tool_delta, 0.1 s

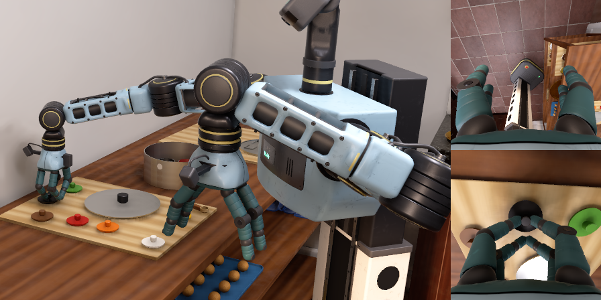R -415 723 1769, 0 100 0, 33 0 94, 9, tips 19 -13 129, 19 13 130, -19 5 127, -19 -5 126. L 11 429 936, 1 100 0, -87 0 49, 112, tips 19 66 131, 19 -66 131, -19 -66 131, -19 66 131. Base. Camera 1536, 2 30 95, 100 -6 0

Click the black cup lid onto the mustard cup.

R497508486500500502491t500519491i500471483m500479488r500521488 L500500500 B500500500
